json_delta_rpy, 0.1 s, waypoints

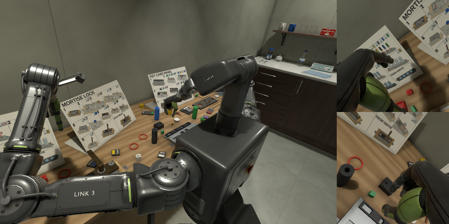R 454 -222 166, -1 0 -100, 98 22 0, 14, tips 15 26 125, 15 66 125, 6 43 74, -10 40 66, -21 39 59. L 499 338 325, 0 0 -100, -100 0 0, 96, tips 15 12 123, 24 -105 124, 6 -106 125, -10 -40 67, -21 -40 60. Base. Camera -162 452 703, 59 -63 -50, -70 -71 7

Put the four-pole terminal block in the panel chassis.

{"right": {"position": {"x": 8.1, "y": 3.5, "z": -12.2}, "rotation": {"roll": -0.2, "pitch": 0.4, "yaw": 0.1}, "thumb": {"thumb_x": 0.1, "thumb_y": 0.3, "thumb_z": -0.4}, "index": {"index_x": -0.3, "index_y": 0.5, "index_z": 0.0}, "middle": {"middle_x": -0.1, "middle_y": 0.0, "middle_z": -0.7}, "ring": {"ring_x": 0.0, "ring_y": 0.0, "ring_z": 0.1}, "little": {"little_x": 0.6, "little_y": -0.1, "little_z": 0.2}}, "left": {"position": {"x": 1.0, "y": 8.6, "z": -13.8}, "rotation": {"roll": -0.2, "pitch": 0.3, "yaw": -1.5}, "grip": 0.96, "thumb": {"thumb_x": 0.0, "thumb_y": -7.5, "thumb_z": 1.0}, "index": {"index_x": 0.0, "index_y": 9.5, "index_z": 1.0}, "middle": {"middle_x": 0.0, "middle_y": 8.0, "middle_z": 0.0}, "ring": {"ring_x": -0.1, "ring_y": 0.2, "ring_z": 0.0}, "little": {"little_x": 0.3, "little_y": 0.5, "little_z": 0.5}}, "base": {"forward": 0.3, "left": 0.7, "turn_left": 0.0}}
